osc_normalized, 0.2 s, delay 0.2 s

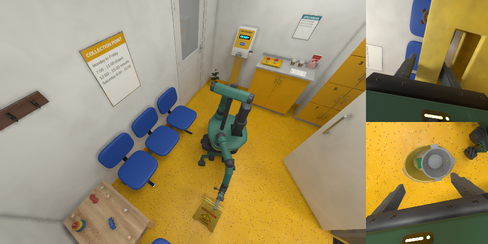R -12 -527 699, 0 -1 -100, 49 87 -1, 110. L 65 878 594, 39 92 0, 0 0 -100, 53. Base. Camera 264 1124 2286, 14 -60 -78, -98 -17 -5

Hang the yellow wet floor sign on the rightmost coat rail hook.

[0.000, -0.002, -0.002, 0.000, 0.000, 0.000, -1.00, -0.002, -0.004, 0.002, 0.000, 0.000, 0.000, 0.76, 0.000, 0.000, 0.000]
